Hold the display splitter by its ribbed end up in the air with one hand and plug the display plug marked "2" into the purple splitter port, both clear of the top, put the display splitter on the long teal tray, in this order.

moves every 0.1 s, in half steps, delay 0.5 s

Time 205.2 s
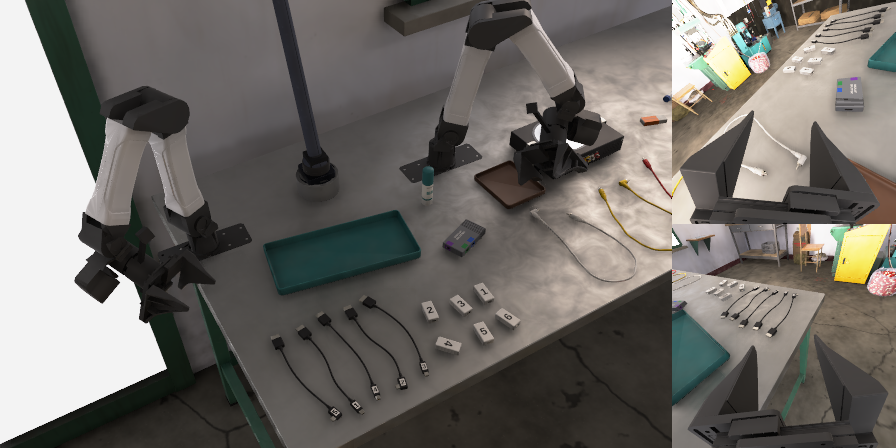C543 R424735458581533452453488413075 L589739535478538410432561542075

hold
R515500495499494507500 L494500497500508492500
R538502488495482517495 L487498494499518480500
R563504482493470529500 L478498488500530467500
R582504475492460539497 L470498486499540456500
R591502469488456546500 L467498486501546449500
R592502468485454546497 L464496486498548446500
R591504469484452547500 L464496486496548445500
R591506472484452547497 L463496488496550445500
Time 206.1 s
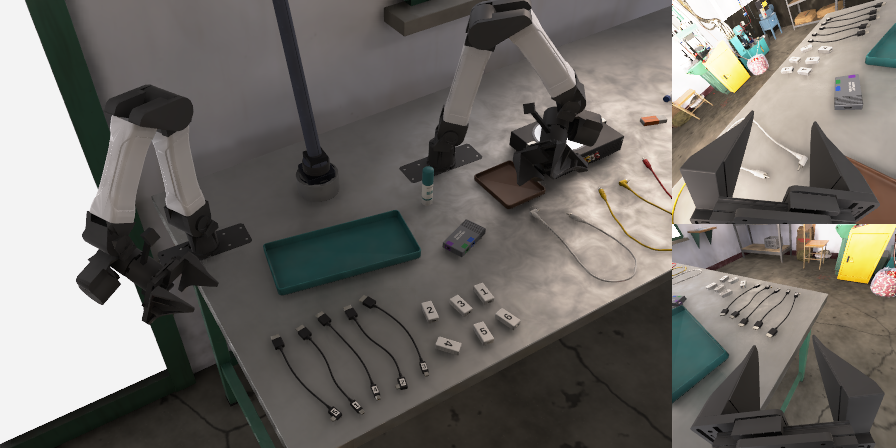C543 R428735457582537456459485410070 L588739534475538411439565545075

R589512470485452546500 L464498489495550444500
R587516473485452546497 L468500487493550445500
R584518476484452545500 L470502489491550448500
R585516478481450545497 L468504490491552448500
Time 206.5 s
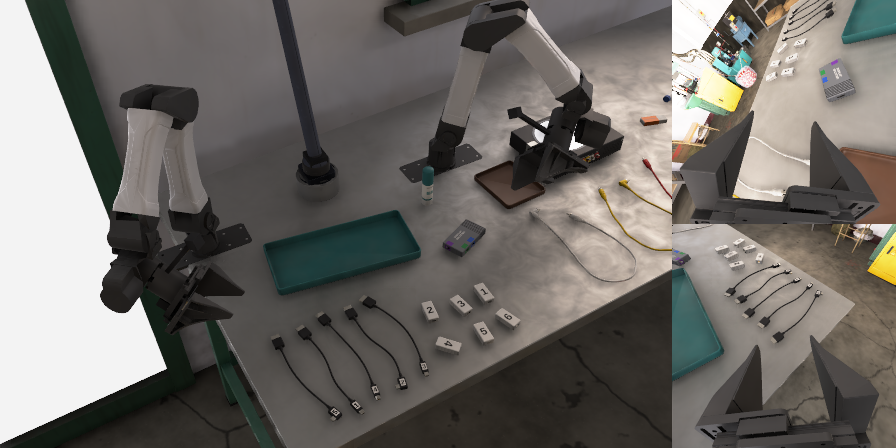C543 R443736453580555476489473404065 L582739531465546418472578556075

R583516478479450543500 L468504490489554450500
R583518478476450544497 L467506492488554448500
R580520478474452541500 L469508493486554450500
R580522478471452541497 L471510493485554451500
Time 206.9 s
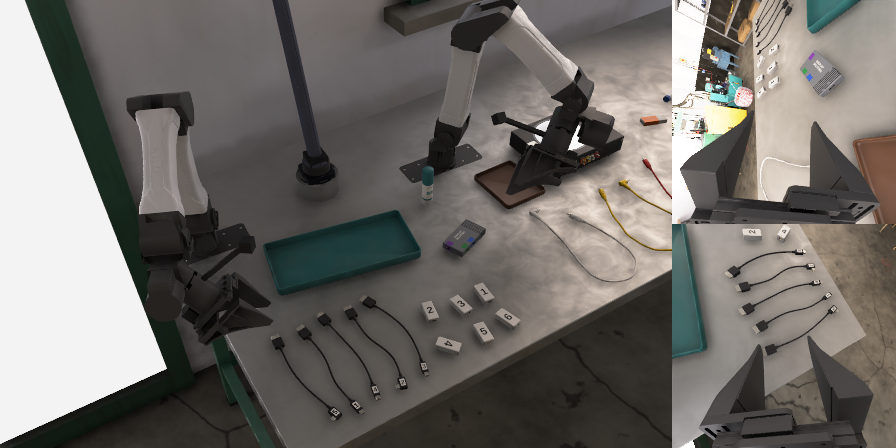C543 R458738448567573490525465409059 L576739528459555427513583554075

R580524475469454540500 L474512493485554451500
R580524475466454540496 L476514494482554451500
R578524474465454538500 L477516493479554451500
R578524474462454536497 L476518494481554453500
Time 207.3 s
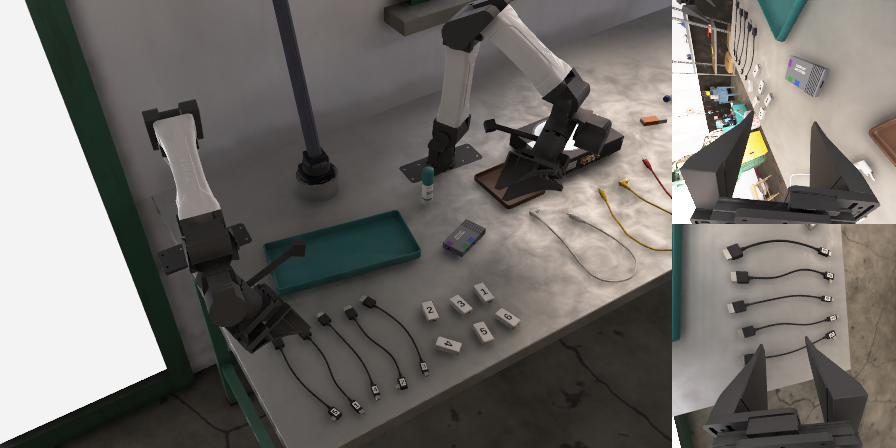C543 R472740444549587496557465426053 L571741526455562436551577539075

R578526474461454534500 L476520494481554456500
R577526475459456533497 L477520495481554456500
R574530475458456532500 L480522495478556456500
R571536476456458530496 L481524494478556456500
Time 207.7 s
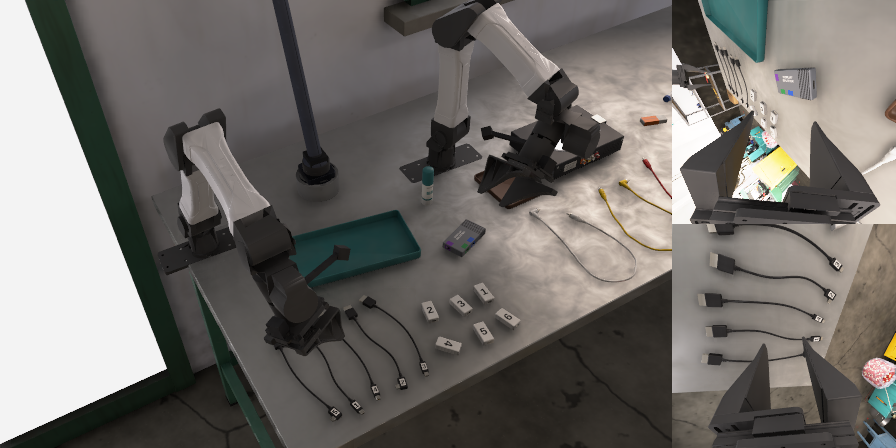C543 R485744440530595489581468451046 L566743525454569444578562512075

R570540474455458529500 L483524492477556457500
R568540476452458526500 L484524491477554457500
R561536477456462522500 L485522492478548461500
R553528481463470517500 L488518495483540468500
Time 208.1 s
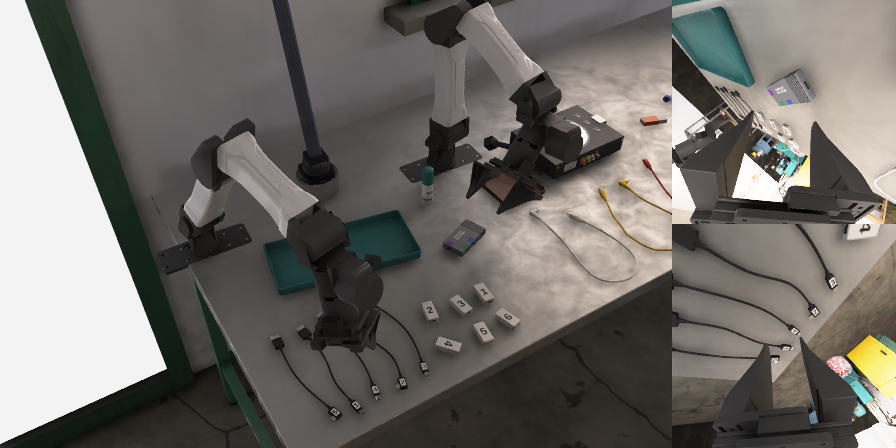C543 R498747435517594472596478481040 L562746523456574450590539479075

R534526490475480512500 L491514498488528478500
R514526497488490510497 L496508499492516488500
R503526503496494507497
R499524501500498506500
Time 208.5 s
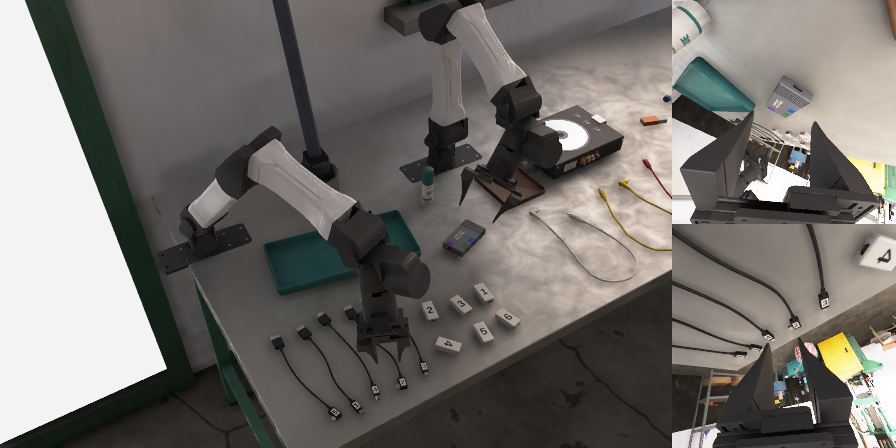C543 R509753431511586450599493509036 L558750521459578454584513447075

hold
hold
R499514501
hold
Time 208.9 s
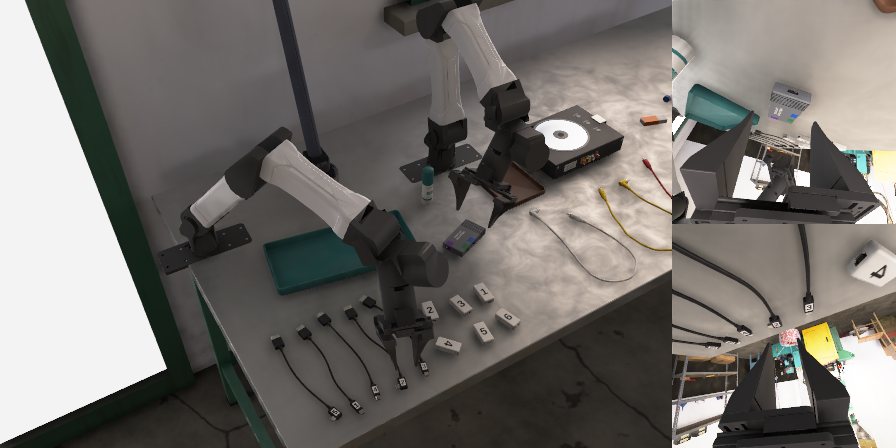C543 R515754429513579440598500521033 L557752521461580454576500435075

hold
R488526492500496503500 L500520500491506489500
R481536485501494501500 L499536499484508482500
R481542491504494501500 L497542500485508484500
R484534494504496501500 L501536499
R493526493501498501500 L501528499496502496500
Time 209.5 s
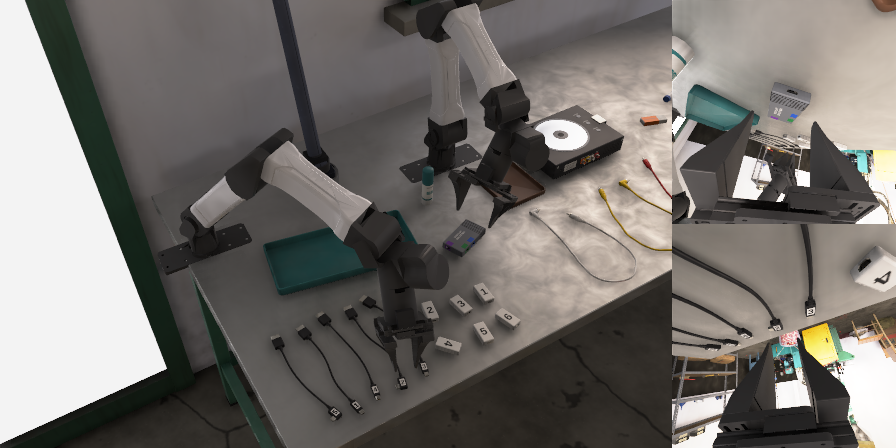C543 R515755429513579440598500521033 L557752521460580454576500435075

R496526496 L501524501
R497526497501500501500 L499520504
hold
L500510503503500500500
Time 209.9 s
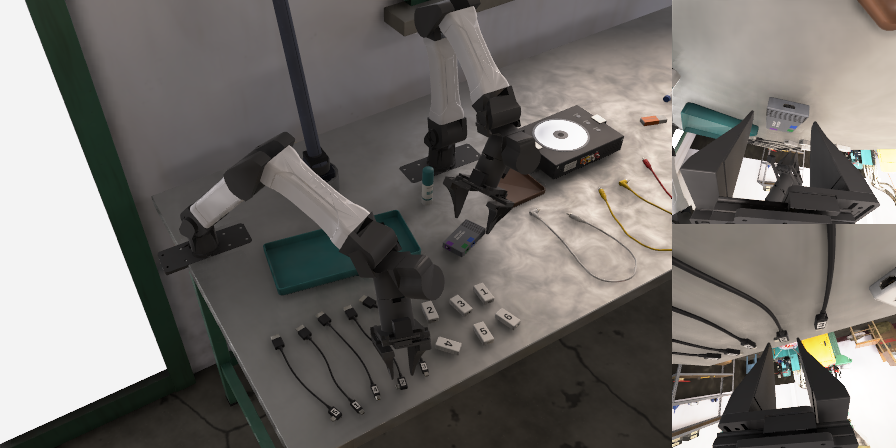C543 R512761427514580441597501524033 L557758521464579450573490432075

R494520500503500503467 L500510503503500500460
L499508504503500500460
L500506503503500500460
L500506503503500500490
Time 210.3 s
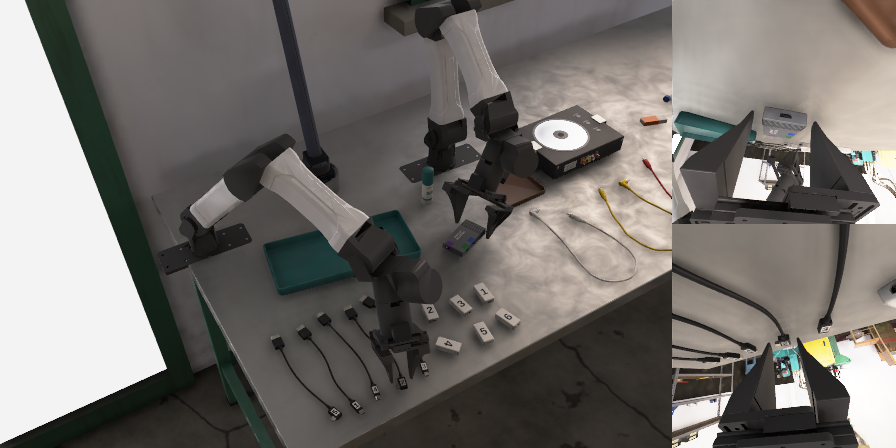C543 R513762427514579441597500524033 L557760520465579449573489432075

L500506503501500499490
L500506503501500499490
hold
hold
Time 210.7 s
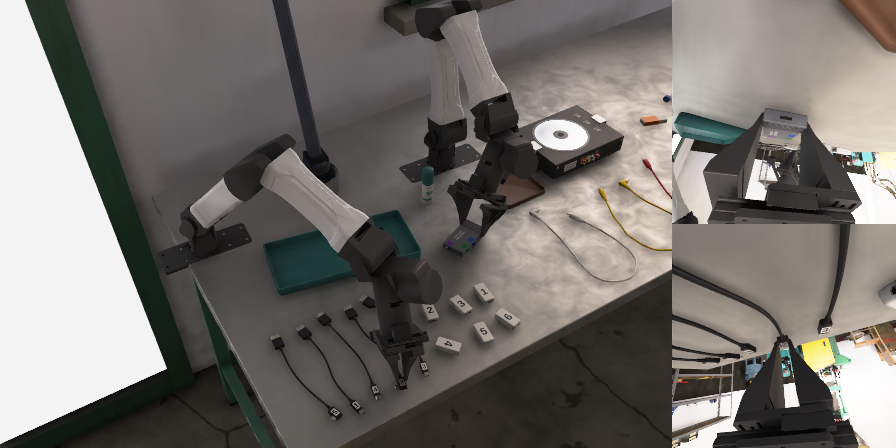C543 R513762427514579441597500524013 L557760521465579450573489432050

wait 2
R494518503501484501500 L500488503501502499500
R496514504501466501500 L501466501500504497500
R498512509501446501500 L503442497497506494500
R498510514501434501500 L505420483493508493500
R497506519501428501500 L501412466491508492500
R497502524501426501500 L496412453493510493500
R496502526503426503500 L489416447493512493500
R494500524503426503500 L485422443494512495500
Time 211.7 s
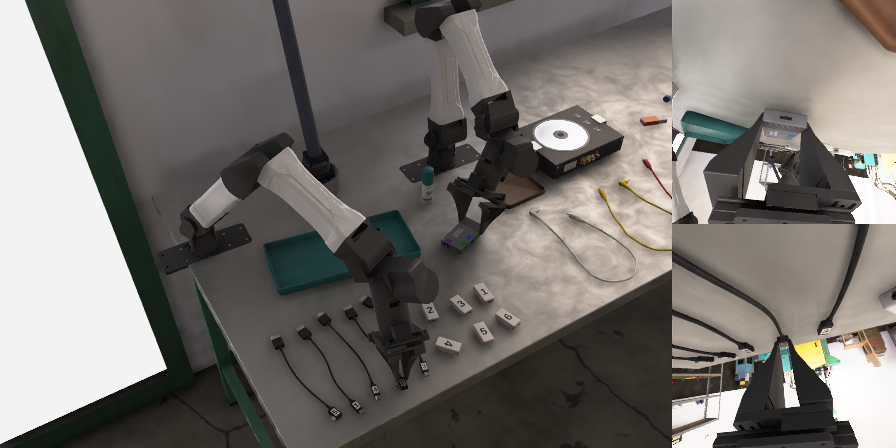C543 R513762427521579442594500535013 L556758522464580452572491431049

R493500523503426500500 L483428441498510496500
R491500522503426500500 L485430440500510497500
R488502522503426500500 L484426437498510496500
R488502522503426503500 L483426438498510496500
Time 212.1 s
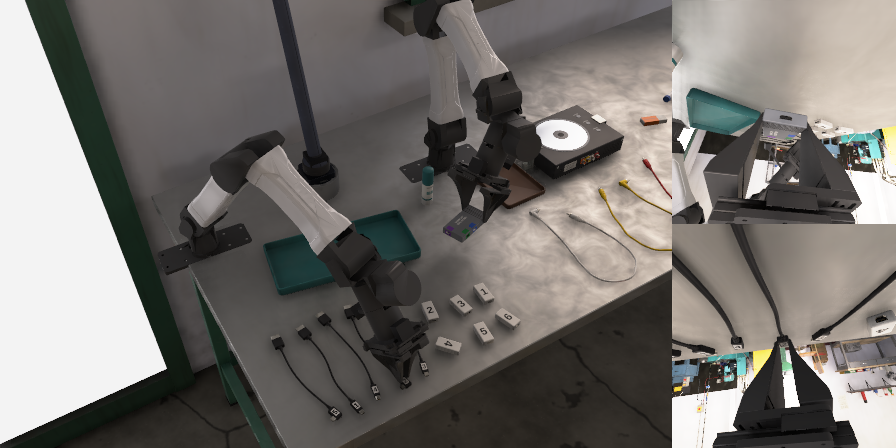C543 R514761428543577454572501569013 L556745517464579451568486428049

R494504516501426501500 L483436447498510496500
R498506511500430500500 L488452459
R496508507503440500500 L492470473
R495508506503452500517 L495484485500502500500
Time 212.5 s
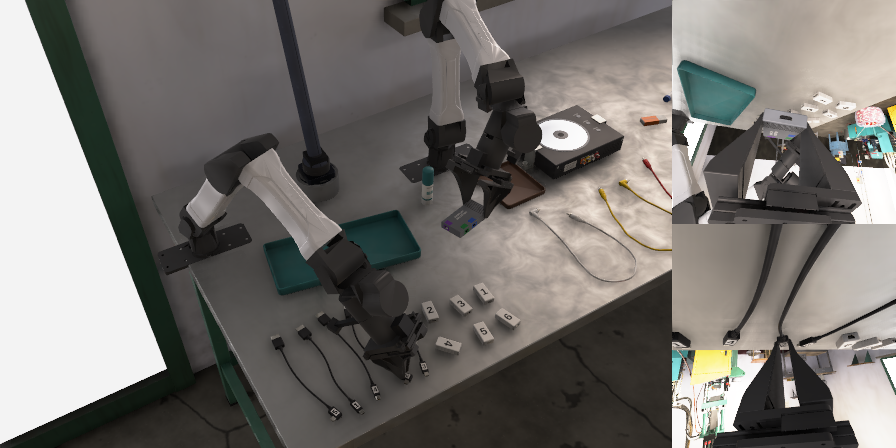C543 R514761430559577476536501593013 L554734507463580452563484424049

R497508503503470500500
R499506501
hold
R500502497500500500500
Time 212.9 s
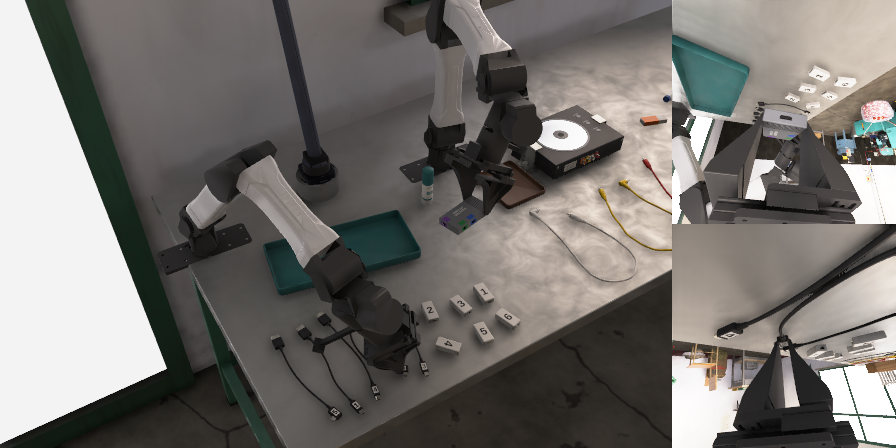C543 R513761433563578503494501600013 L551724499462580453559482421049

R500494500500504500500
R501482501500512500504
R504472501500524500500
R503464503497534500500
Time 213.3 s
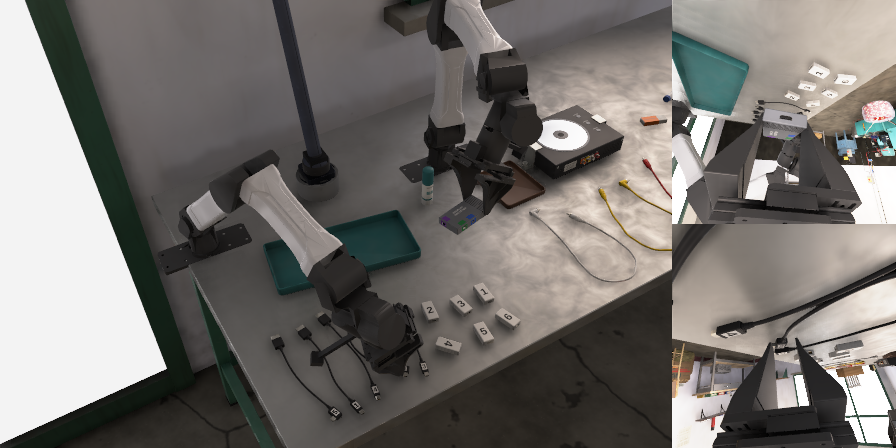C543 R513762434562578514477501597030 L551723498462580454559482421049

R509466502497548500500
R510474501496558499500
R511484499497566500500
R508490500499570499500
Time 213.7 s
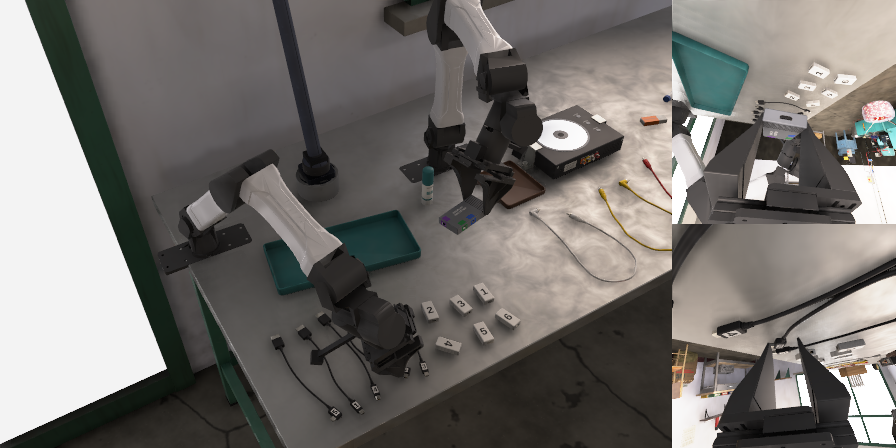C543 R513761435562578512481500598034 L551723498462580454559482421049

R507492498499570499500
R504492498499570499500
R504490498499570499500
R506490500499570499500
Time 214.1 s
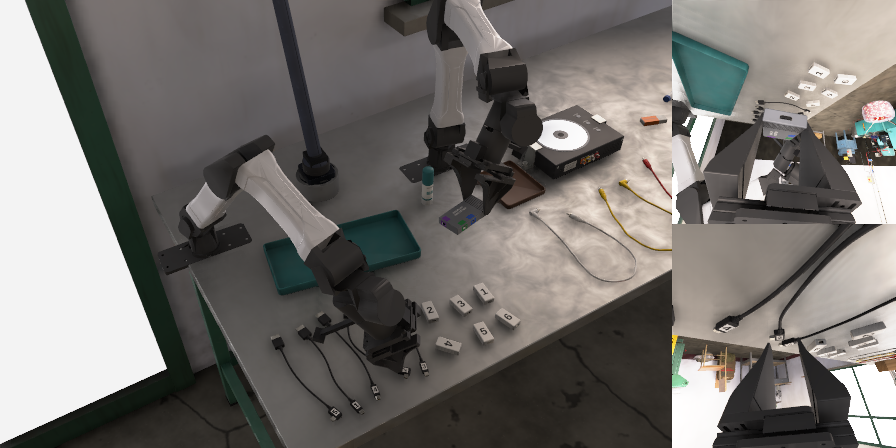C543 R514758435561579494510500600034 L551723498462580454559482421049

R504490501499570499500
R504490501496570499500
R506490500497572500500
R508492497499572499500
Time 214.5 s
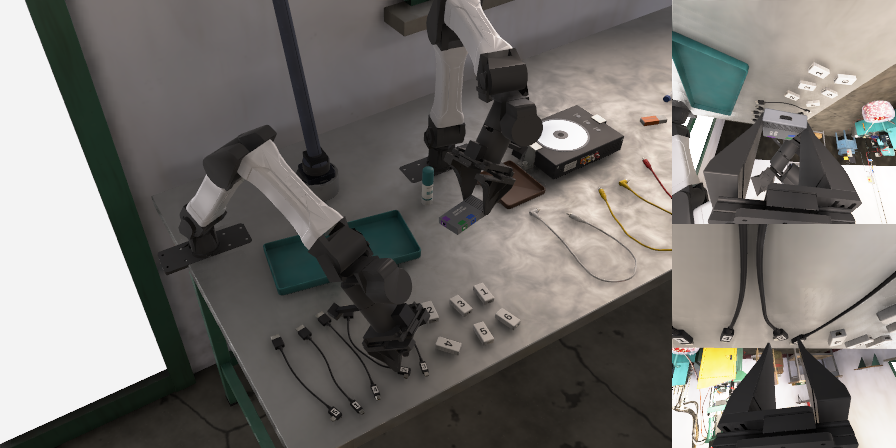C543 R514759434553580470549500587034 L551723498462580454559482421049

R507500498500570500500
R501510501501570501500
R499514504502570504500
R500512506502568504500
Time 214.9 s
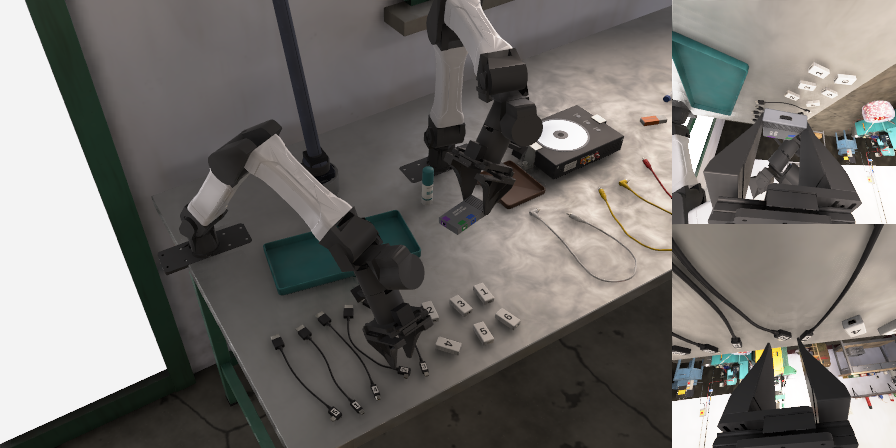C543 R514758435535580452580501560034 L551723498462580454559482421049

R500508506500558503500
R500506503500546503500
R500506503500528503500
hold
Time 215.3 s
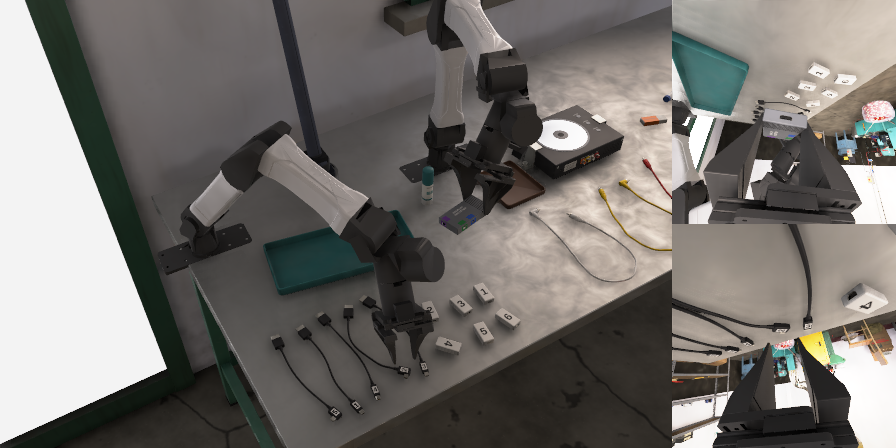C543 R515757434510580441599500517034 L551723498462580454559482421049

hold
R500506500499502501500
hold
R501508501
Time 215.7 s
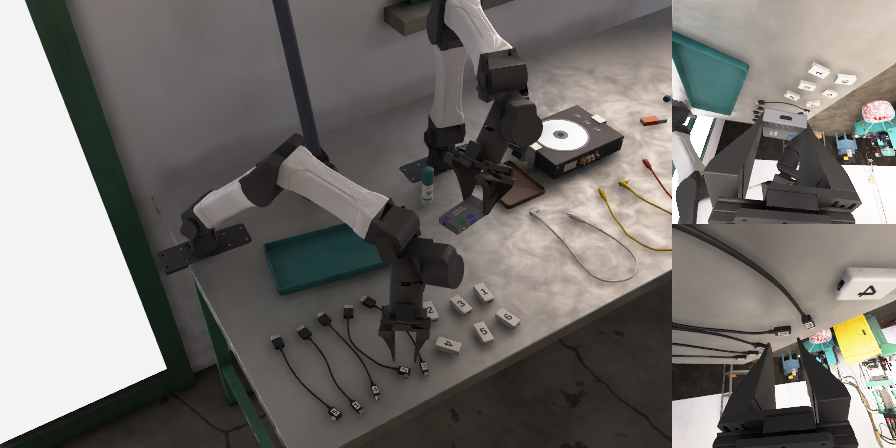C543 R515758435493580441599501489034 L551723498462580454559482421049

R501510501499502501500
R503518503499512501500
R503528503500522503500
R503534503500520503500
R501532501499512501500
R499520501
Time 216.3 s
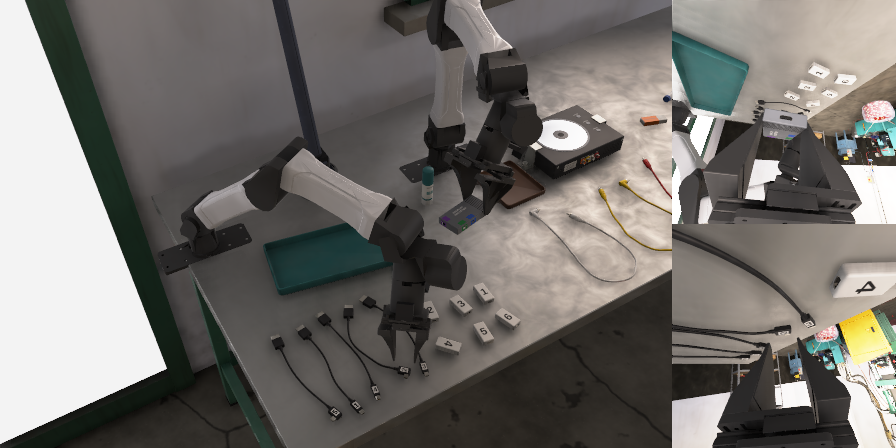C543 R515758435491580441599501486034 L551723498462580454559482421049

R499518501
hold
R497514503500502503466
hold
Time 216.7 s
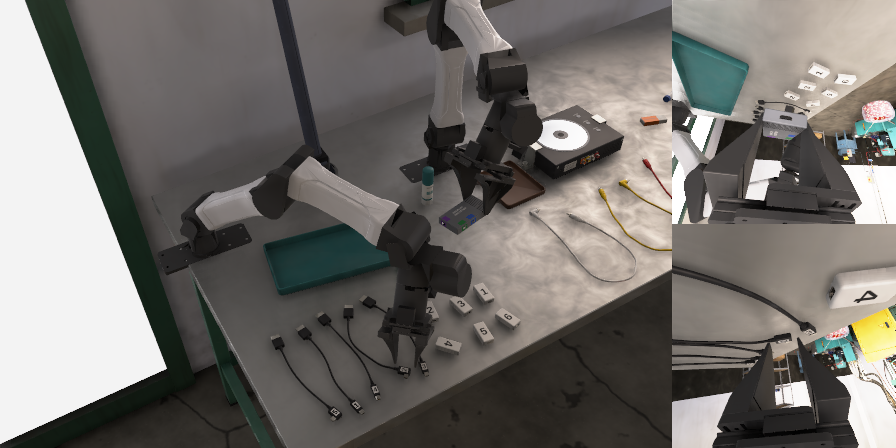C543 R515761435485580442597501477034 L551723498462580454559482421049

hold
hold
hold
hold
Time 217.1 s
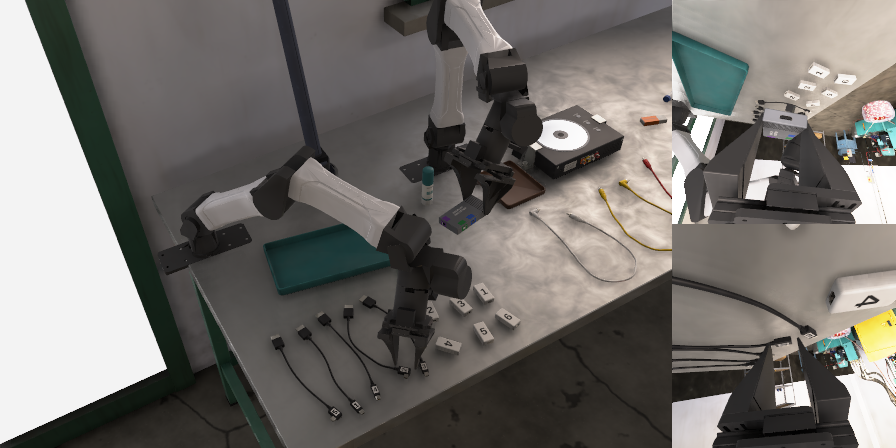C543 R515762435485580442597500476034 L551723498462580454559482421049

R497500497500492503509
R497488494500480500517
R497480494500466500500
R495468493500454497503
R499464489497444494500
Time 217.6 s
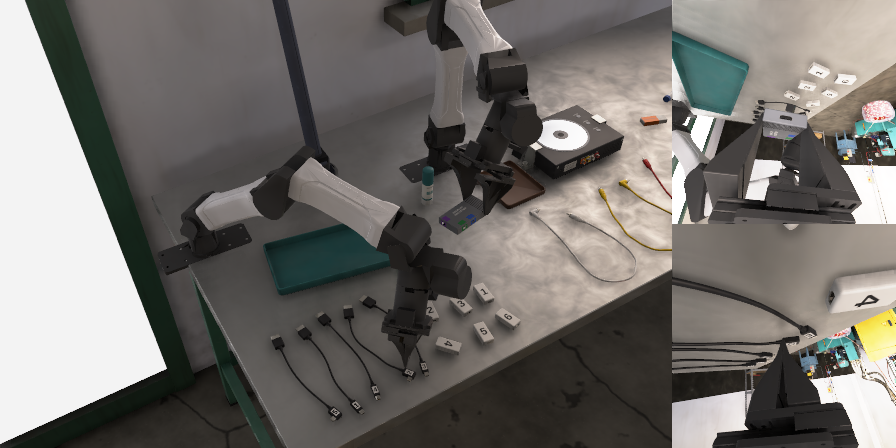C543 R515762435485580442597500475000 L551723498462580454559482421049

R502468486495438493503
R504476487497434494500
R502484491497432497503
R501490496497430497500
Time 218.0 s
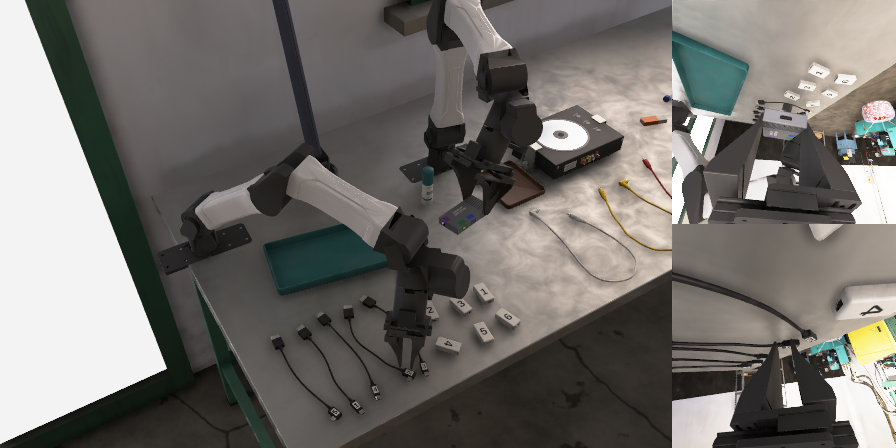C543 R515762435489580441599502485017 L551723498462580453559482421049

R501490496497430497503
R503488494497430497500
R501486493497432497503
R503486494498432496500
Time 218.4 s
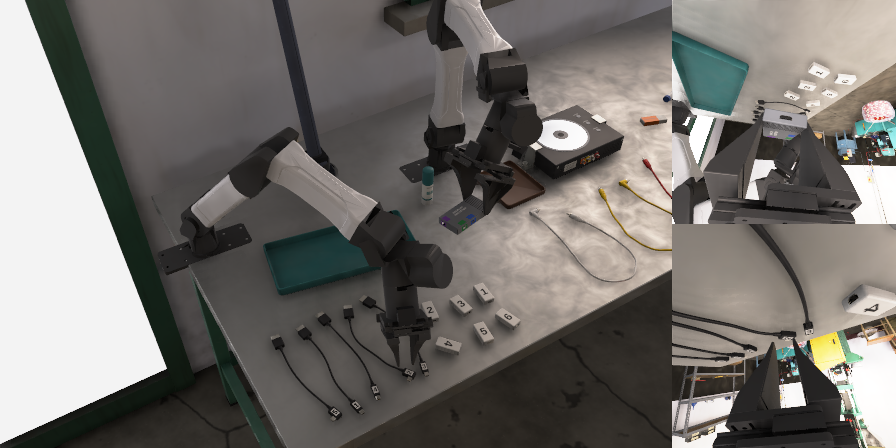C543 R515759433512580441598500520023 L551723498462580454559482421049

R501486496497434494500
R500486497496444496500
R498486496496456496500
R500486497497472497500
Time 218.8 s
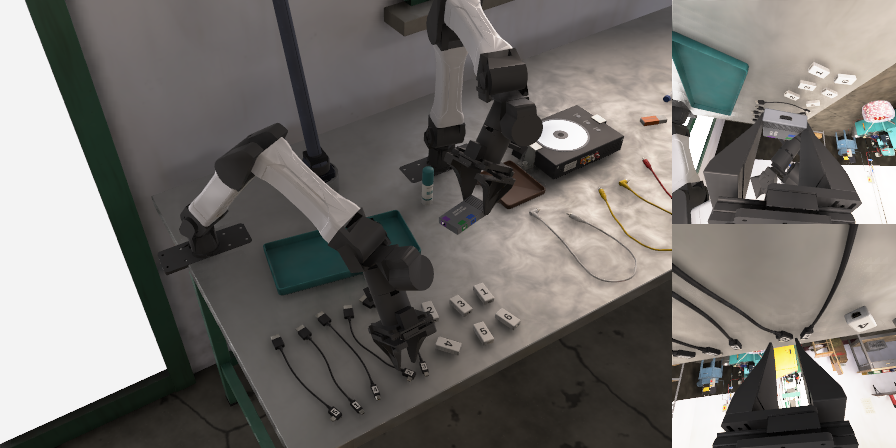C543 R515759433534580450582500557029 L551723498462580453559482421049

R500488497499486499503
hold
hold
hold
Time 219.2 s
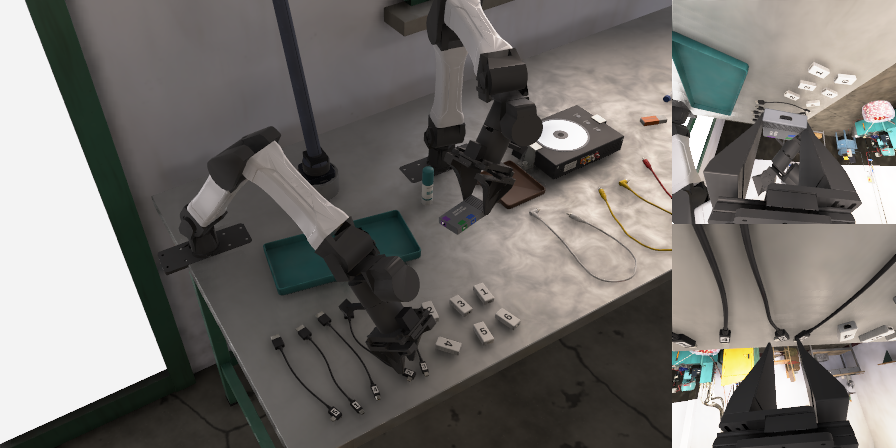C543 R516759432551579467554500584032 L551723498462580453559482421049

hold
R503496494
R503506494
R503516494500498497500
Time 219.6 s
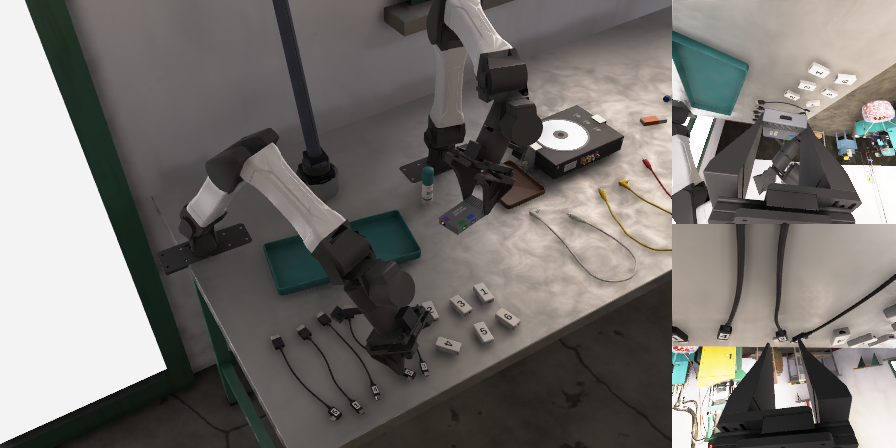C543 R515759432555579473544500590035 L551723498462580453559482421049

R501526493
R497538497501498501500
R494548500
R493544502504498504500
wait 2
R496518502501498501465
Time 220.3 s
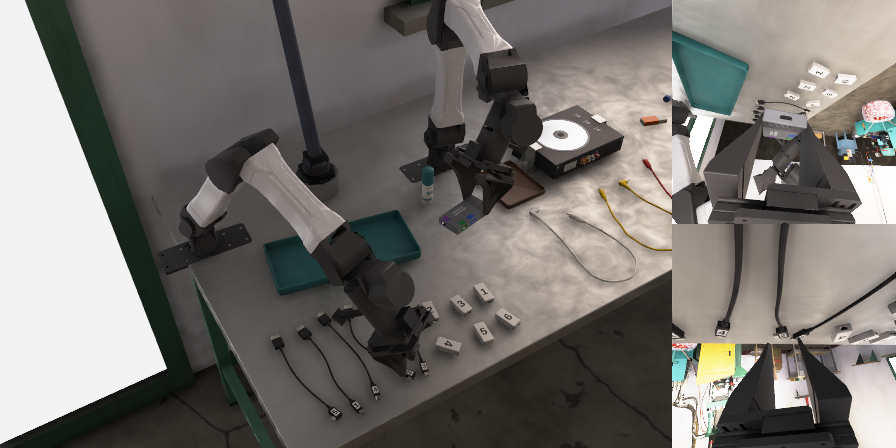C543 R516759431557577472544501590035 L551723498462580453559482421049

hold
hold
hold
hold
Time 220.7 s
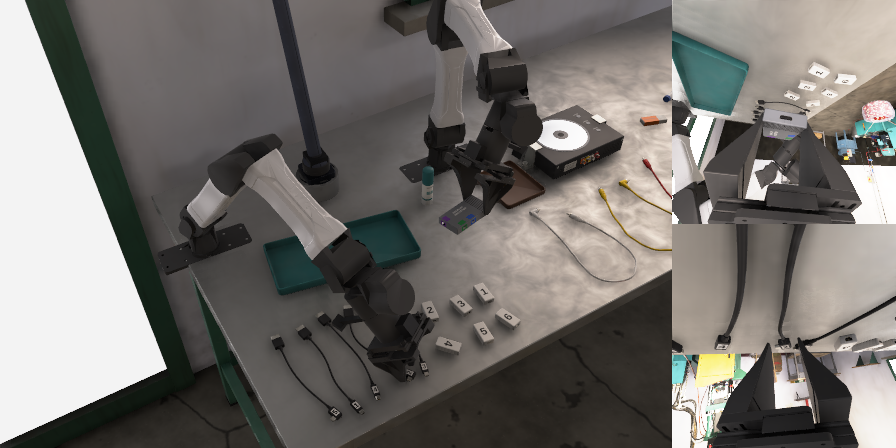C543 R516763431556578473544500590035 L551723498462580453559482421049

hold
R495516509503482503500
R495514514501466501500
R494510519503450500500
R493508523504442501500
R490506523504436501500
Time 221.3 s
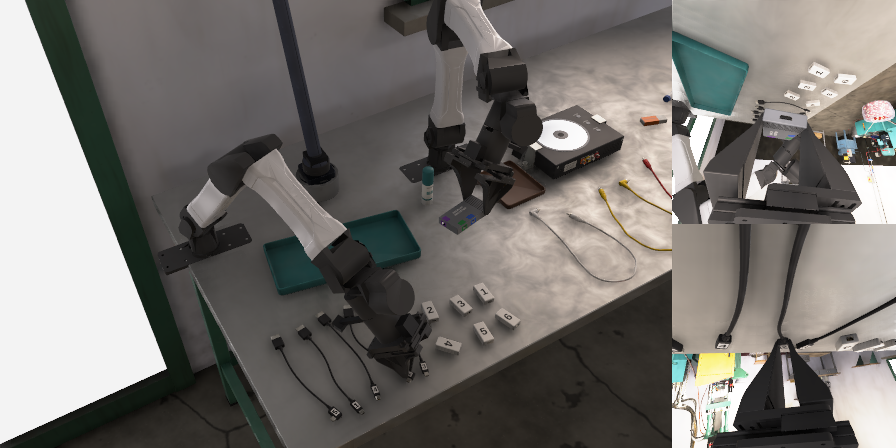C543 R516762431556578472544501590013 L551723498462580453559482421049

R492504520503434500500
R491506516501434499500
R491506513501436499500
R491508510501446499500
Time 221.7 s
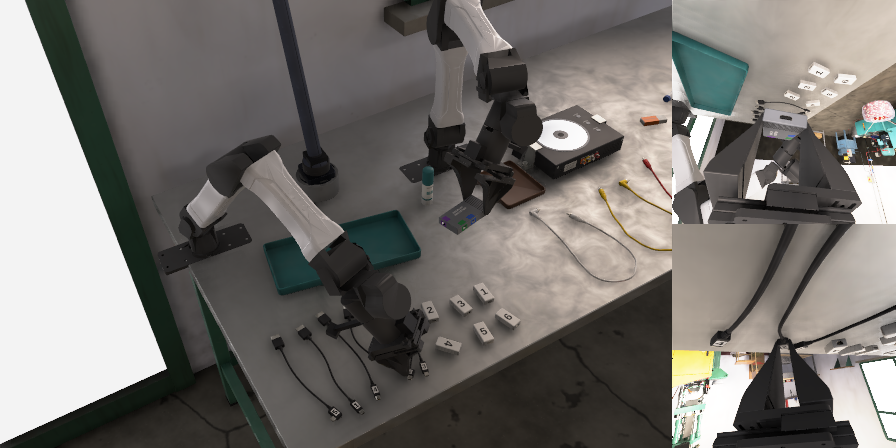C543 R516762432561577483525501597013 L551723498462580453559482421049

R492508509503458500517
R492508506501474501500
R494508503
hold
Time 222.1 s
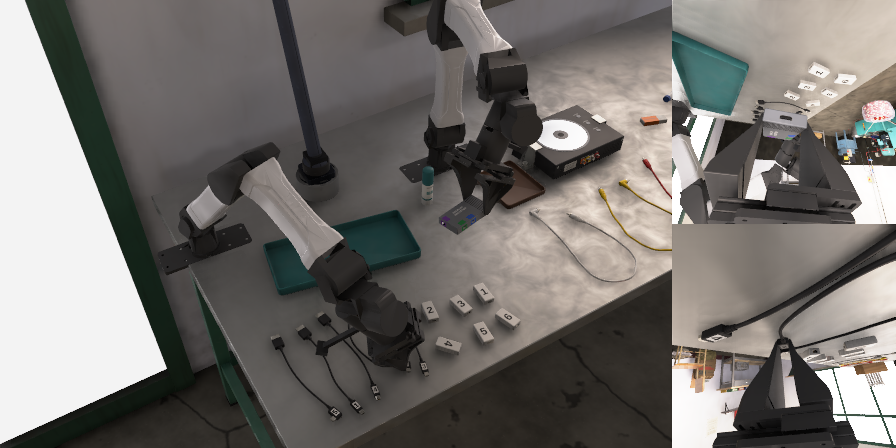C543 R515762436563577508487501599013 L551723498462580453559482421049

R500508497
R501498501503504500500
R503484503501510501504
R504474504500520500500
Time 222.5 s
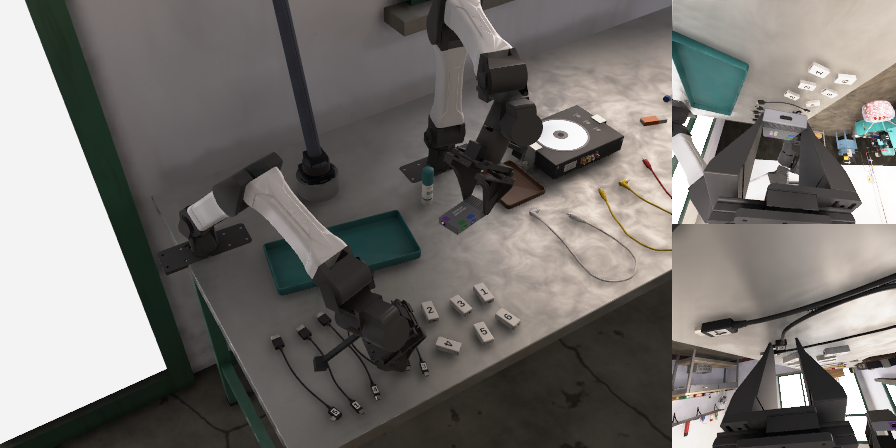C543 R514762437560577522464502593030 L551723498462580453559482421049

R506466503497532500500
R507464504497544500500
R510470501497554500500
R508480500499562499500
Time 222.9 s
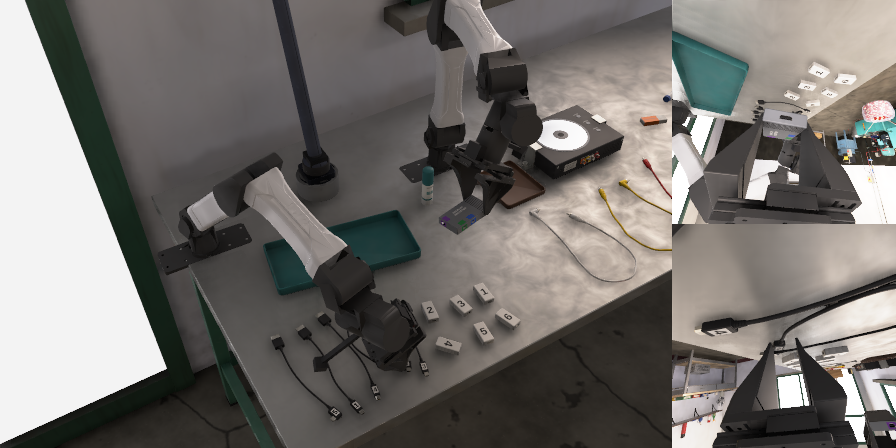C543 R514762438560577522464501593031 L551723498462580453559482421049

R507488498499566499500
R504492498499566499500
R503492497497566500500
R501490499497566500500
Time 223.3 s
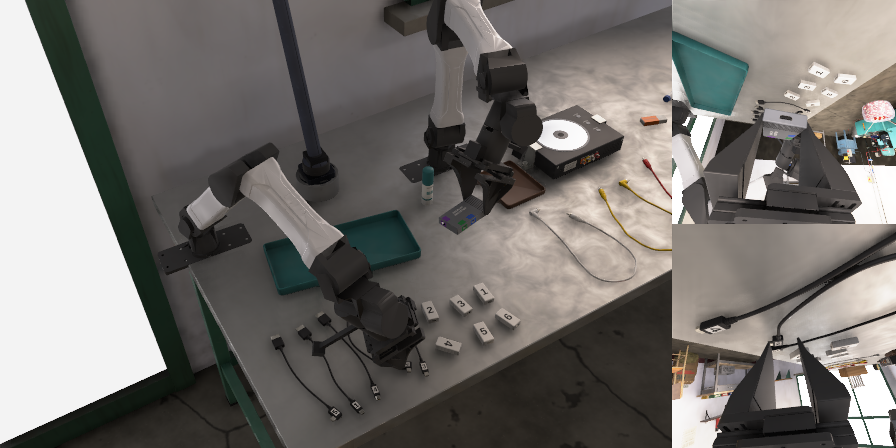C543 R514759438561578510484500599034 L551723498462580453559482421049

R503490500497568500500
R504488501499568499500
R506488500499566499500
R504488498497566497500
